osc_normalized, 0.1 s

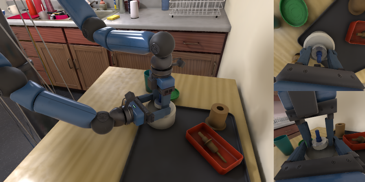R 646 91 91, 55 83 -10, 84 -55 0, 90. L 651 96 98, 1 0 -100, 77 -63 0, 54. Base. Camera 820 -355 512, -41 69 -60, 88 47 -6

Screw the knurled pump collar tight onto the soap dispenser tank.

[0.000, 0.000, 0.000, 0.000, 0.000, 0.000, -0.91, 0.000, 0.000, 0.000, -0.001, 0.005, 0.327, -0.15, 0.000, 0.000, 0.000]
